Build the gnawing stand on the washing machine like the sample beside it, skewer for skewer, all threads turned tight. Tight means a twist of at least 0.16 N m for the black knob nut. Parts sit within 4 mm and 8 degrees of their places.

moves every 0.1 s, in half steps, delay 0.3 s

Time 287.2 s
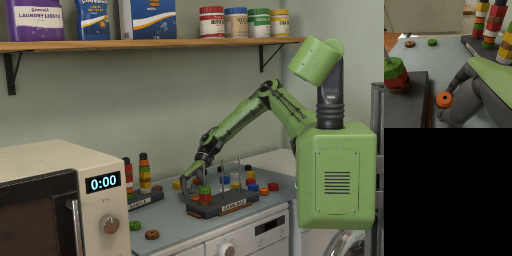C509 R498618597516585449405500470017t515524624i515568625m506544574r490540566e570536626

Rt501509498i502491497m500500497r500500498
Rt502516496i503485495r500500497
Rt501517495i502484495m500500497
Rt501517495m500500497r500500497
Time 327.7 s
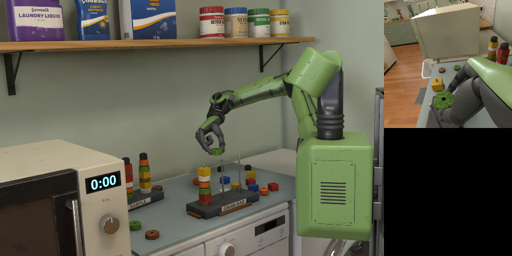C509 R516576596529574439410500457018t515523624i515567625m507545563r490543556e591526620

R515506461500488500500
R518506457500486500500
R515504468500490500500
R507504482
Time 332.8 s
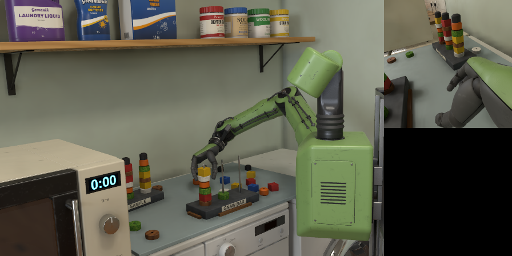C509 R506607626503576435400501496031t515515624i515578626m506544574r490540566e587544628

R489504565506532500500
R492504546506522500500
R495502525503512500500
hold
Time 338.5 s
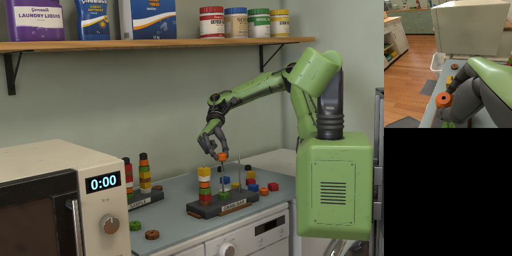C509 R519579588535580451418500442015t515525624i515564626m506545564r489543557e589521617

hold
R500514497500498500500
R500530497500494500500
R500538497500494500500
R500536500500494500500
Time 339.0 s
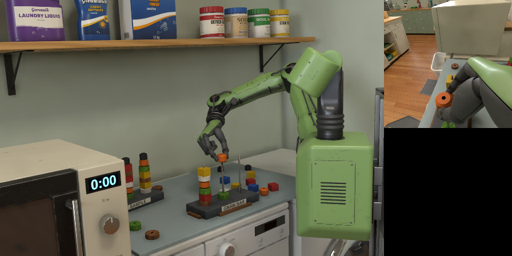C509 R519580588535580451419500442015t515525624i515564626m506545564r489543557e588521617

R500536500500496500500
R498536499500496500500
R498536499
R498536499500498500500
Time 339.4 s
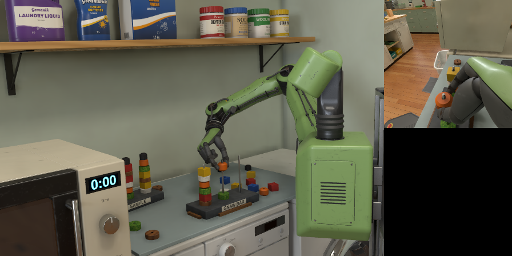C509 R520588587537580453422500438015t515525624i515564626m506545564r489543557e585523618

R498536499
R500534500
R500536500
R500536500
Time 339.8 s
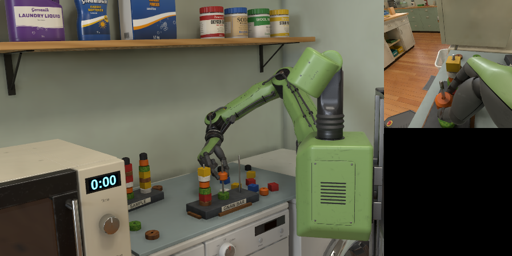C509 R519596587538580453423500437015t515525624i515564626m506545564r489543557e582526619

R498532499
R498526499e492510503
R501514498500502500500e493500502
hold
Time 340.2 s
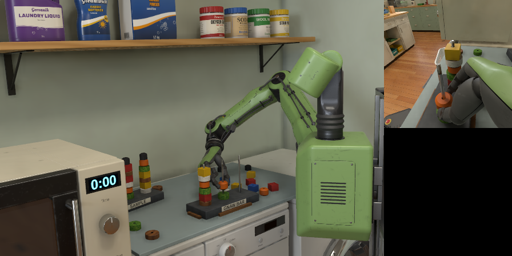C509 R519604587538580453423500437015t515525624i515564626m506545564r489543557e579529621

hold
Rt501510498i502490497
Rt500507499i501493498
Rt500502500i500498500
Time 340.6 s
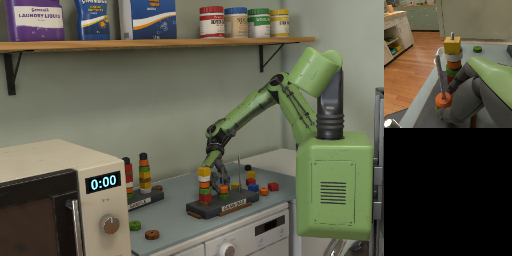C509 R520607587538580453422500437015t515525624i515564626m506545564r489543557e578530622

R500500500t500499500i499501500
Rt501498500i500502500
R500498500t500497500i500503500
R500478500500498500500t500496500i500504500
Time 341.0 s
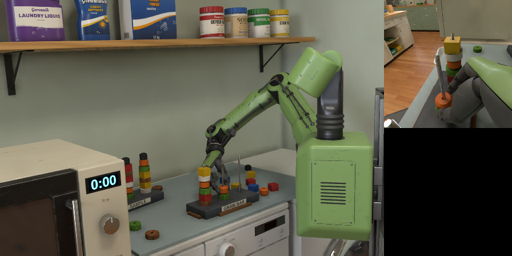C509 R520607587538580453422500437016t515524625i515565626m506545564r489543557e578530621

R500458500t500489500i500513500m500501503r500498504
R499456504503496500500t500489499i500514499m500499507r501498506
R498466514503494500500t500494500m500498508r501498507
R497478534504488501500m500499507r500499505
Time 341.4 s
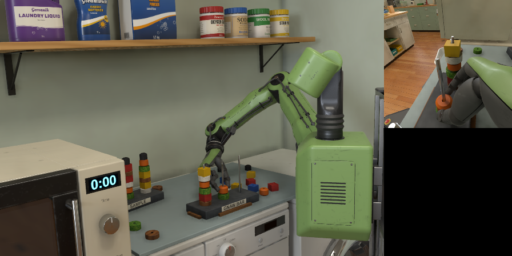C509 R520605587538580453423500437020t515521625i515568626m506545564r489543557e578529621

R497490553506480502500i500501500r500499503
R505506571504468501500r500500502
R512522581501456498500m500500501
R512540581500450497500
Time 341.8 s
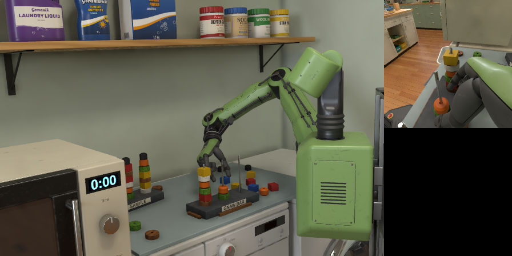C509 R519597591540581457426501433035t515512624i515581625m506543572r490541564e578526619

R506550573495450496500
R500548558495458496500
R497538540497468497500
R497522519498482499500
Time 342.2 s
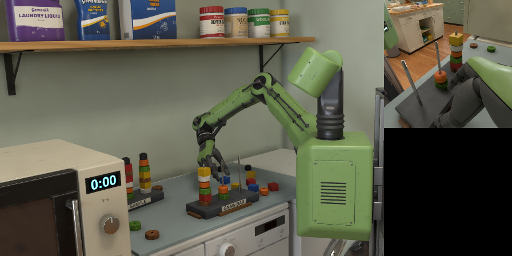C509 R522603610552581473452501412035t515512625i515581625m506544574r490541566e563529617

hold
hold
hold
hold
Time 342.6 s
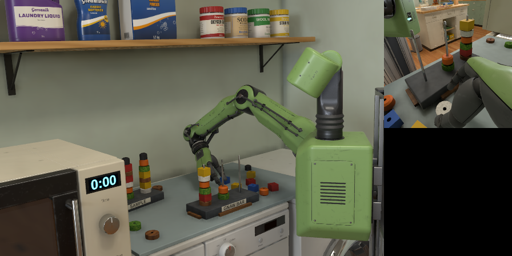C509 R522609618557580482470499405035t515512625i515581625m506544574r490541566e549538615

hold
R500500500
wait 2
R504520498500502500500t500505500i500495500
R508540497500504500500
R507544498500498500500i500495500
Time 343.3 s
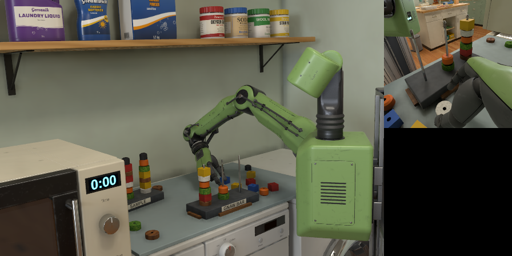C509 R522610618557580482470500405035t515512625i515581625m506544574r490541566e549539615

R501536498500494500500t500504500i500495500
R498520499t500504500i500495500
R498506499500498500500t500504500i500495500
Rt500505500i500495500
